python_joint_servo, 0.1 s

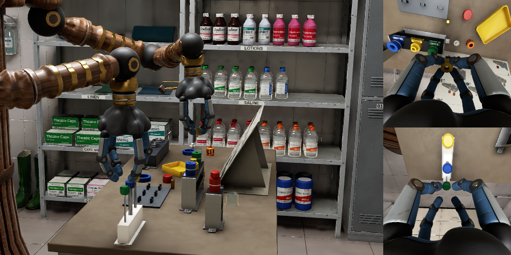R joints 73 73 -94 129 73 -97 98, 517 -320 191, 0 0 -100, 74 -68 0, 40, tips 0 -30 179, 30 0 178, 0 30 178, -30 0 179. L joints 45 70 -85 113 68 -99 28, 643 151 213, 10 -2 -100, -79 60 -9, 25, tips 0 21 178, 23 0 178, 0 -24 178, -22 0 178. Torso joints 413. Base. Camera 872 -1638 601, -14 97 -21, 99 14 1
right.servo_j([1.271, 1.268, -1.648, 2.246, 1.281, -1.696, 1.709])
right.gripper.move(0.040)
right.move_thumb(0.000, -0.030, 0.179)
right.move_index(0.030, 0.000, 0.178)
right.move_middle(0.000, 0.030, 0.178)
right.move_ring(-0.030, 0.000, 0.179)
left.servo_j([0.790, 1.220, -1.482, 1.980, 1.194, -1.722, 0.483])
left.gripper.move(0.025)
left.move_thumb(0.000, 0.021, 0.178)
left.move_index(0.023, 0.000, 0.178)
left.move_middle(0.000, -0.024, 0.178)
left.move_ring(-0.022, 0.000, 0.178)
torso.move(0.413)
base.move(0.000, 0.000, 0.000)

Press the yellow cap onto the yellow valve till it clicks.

right.servo_j([1.273, 1.267, -1.648, 2.247, 1.281, -1.696, 1.708])
right.move_index(0.030, 0.000, 0.179)
left.servo_j([0.674, 1.224, -1.465, 1.937, 1.189, -1.724, 0.550])
left.gripper.move(0.010)
left.move_thumb(0.000, 0.010, 0.172)
left.move_index(0.009, 0.000, 0.171)
left.move_middle(-0.001, -0.008, 0.170)
left.move_ring(-0.006, 0.001, 0.170)
